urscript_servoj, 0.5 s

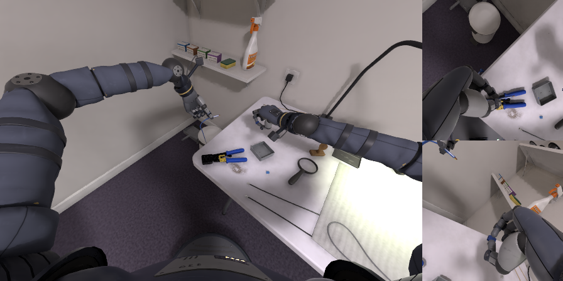R joints 77 60 -91 108 33 -26 46, 614 -186 887, 42 15 -89, 74 51 43, 1, tips 18 35 107, 18 56 108, 6 45 63, -10 43 56, -22 42 51. L joints 99 27 -104 76 -64 63 -96, 589 26 935, -41 -70 -59, -63 -24 73, 0, tips 17 -41 124, 18 -54 126, 6 -45 62, -10 -43 56, -22 -42 51. Torso joints 614. Base. Head 2 50. Camera 128 3 1322, 65 3 -76, 4 -100 0
servoj([1.3440, 1.0421, -1.5918, 1.8922, 0.5804, -0.4618, 0.8111]) # right
rq_move(253) # right
set_thumb([0.018, 0.035, 0.107]) # right
set_index([0.018, 0.056, 0.108]) # right
set_middle([0.006, 0.045, 0.063]) # right
set_ring([-0.010, 0.043, 0.056]) # right
set_little([-0.022, 0.042, 0.051]) # right
servoj([1.7257, 0.4786, -1.8069, 1.3304, -1.1254, 1.1065, -1.6714]) # left
rq_move(255) # left
set_thumb([0.017, -0.041, 0.124]) # left
set_index([0.018, -0.054, 0.126]) # left
set_middle([0.006, -0.045, 0.062]) # left
set_ring([-0.010, -0.043, 0.056]) # left
set_little([-0.022, -0.042, 0.051]) # left
set_torso([0.614])
set_base([0.000, 0.000, 0.0000])
set_head([0.0415, 0.8652])

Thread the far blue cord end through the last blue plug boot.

servoj([0.9856, 1.1026, -1.2754, 2.1989, -0.0929, -0.7813, 1.3305]) # right
rq_move(255) # right
set_thumb([0.019, 0.042, 0.103]) # right
set_index([0.020, 0.050, 0.105]) # right
set_middle([0.006, 0.045, 0.064]) # right
set_ring([-0.011, 0.043, 0.056]) # right
set_little([-0.021, 0.042, 0.051]) # right
servoj([1.7611, 0.3468, -1.8357, 1.4230, -1.1803, 1.0090, -1.4343]) # left
set_thumb([0.019, -0.050, 0.121]) # left
set_index([0.018, -0.043, 0.122]) # left
set_middle([0.006, -0.046, 0.062]) # left
set_ring([-0.010, -0.043, 0.055]) # left
set_little([-0.021, -0.042, 0.051]) # left
set_base([0.000, 0.000, -0.0003])
